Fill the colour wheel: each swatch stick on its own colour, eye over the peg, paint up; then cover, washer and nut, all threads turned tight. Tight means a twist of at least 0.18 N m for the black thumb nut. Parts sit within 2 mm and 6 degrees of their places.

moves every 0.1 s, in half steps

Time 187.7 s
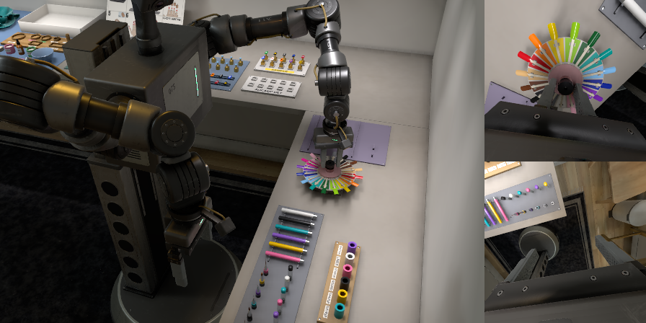C540 R474691401500600500466500406110e414598407 L563742533500600500401500488035e558647588

L498502501500376500500e503514507
L500502500500376500500
L500502500500374500500e500498500
L500504500500376500500e499494498
L500502500500376500500
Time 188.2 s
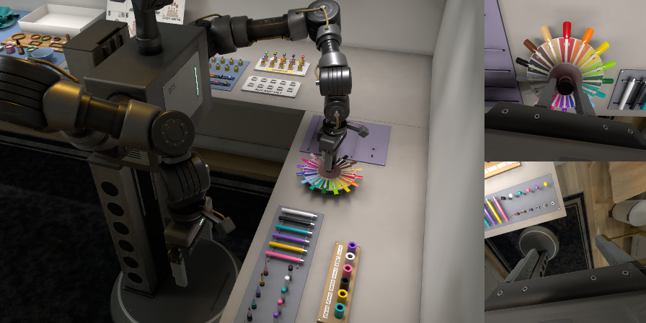C540 R474691401500600500466500406110e414598407 L563742533500600500460500408035e558650589

L498502501500376500500e497490497
L500502500500374500500
L500502500500374500500e500500500
L500502500500374500500e499494498
L500502500500374500500
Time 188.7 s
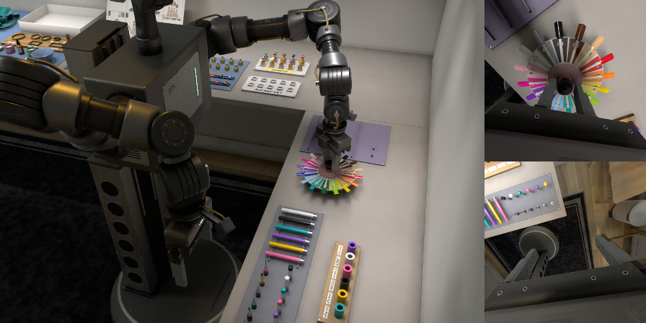C540 R474691401500600500466500406110e414598407 L563742533500600500559500419035e558650589

L500502500500374500500e499494498
L498502501500376500500e500496503
L500502500500376500500
L500502500500376500500e500496503
L500502500500374500500e500494503
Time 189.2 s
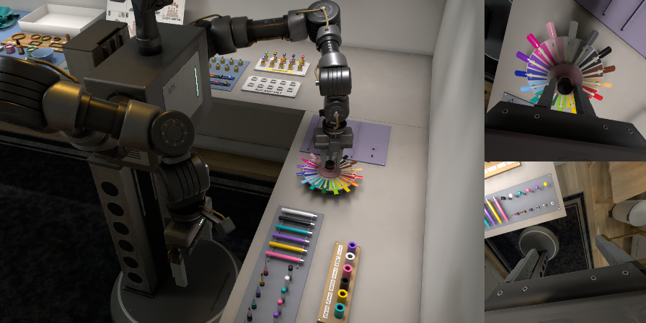C540 R474691401500600500466500406110e414598407 L563742533500600500600500510035e558651589

L500500500500376500500e500494503
L498502501500384500500
L500504500500398500500
L500504500500426500500
L500502500500462500500
